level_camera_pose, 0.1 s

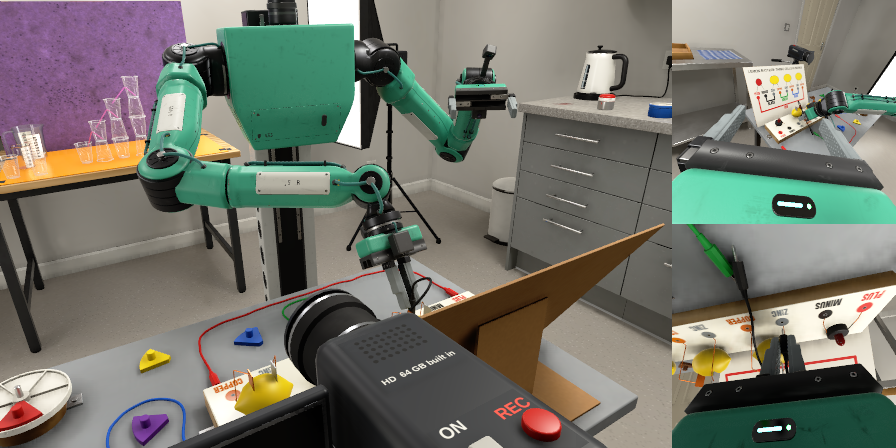R 111 430 683, 28 82 -50, 87 0 49, 11. L 305 168 994, -19 18 -96, -98 2 20, 110. Camera 507, -1 38 92, 100 3 0
R528607421528582450587500549011 L576542498481518404402502520110

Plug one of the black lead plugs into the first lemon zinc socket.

R528607421528582450587500549000
